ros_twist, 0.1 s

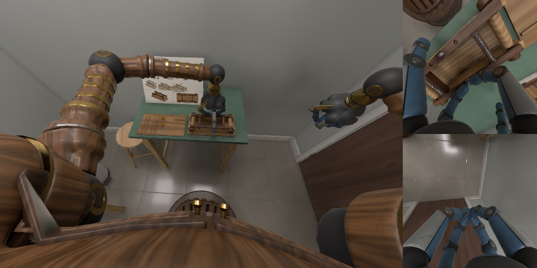R 556 -510 218, 27 -15 -95, 72 -62 31, 5, tips 0 -13 178, 11 0 179, 0 12 178, -12 0 178. L 649 8 79, 0 0 -100, -18 98 0, 11, tips 0 15 163, 122 0 174, 0 -16 163, -121 0 175. Base. Camera 104 5 732, 52 6 -85, 12 -99 0

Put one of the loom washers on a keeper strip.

right_twist: {linear: {x: 0.000, y: 0.000, z: 0.000}, angular: {x: 0.00, y: 0.00, z: 0.00}}
right_gripper: {position: 0.000}
right_thumb: {thumb_x: 0.000, thumb_y: 0.000, thumb_z: 0.000}
right_index: {index_x: 0.000, index_y: 0.000, index_z: 0.000}
right_middle: {middle_x: 0.000, middle_y: 0.000, middle_z: 0.000}
right_ring: {ring_x: 0.000, ring_y: 0.000, ring_z: 0.000}
left_twist: {linear: {x: 0.000, y: 0.000, z: 0.004}, angular: {x: 0.00, y: 0.00, z: 0.00}}
left_gripper: {position: 0.010}
left_thumb: {thumb_x: 0.000, thumb_y: 0.015, thumb_z: 0.005}
left_index: {index_x: 0.000, index_y: 0.000, index_z: 0.000}
left_middle: {middle_x: 0.004, middle_y: -0.025, middle_z: 0.010}
left_ring: {ring_x: 0.000, ring_y: 0.000, ring_z: 0.000}
cmd_vel: {linear: {x: 0.000, y: 0.000}, angular: {z: 0.00}}
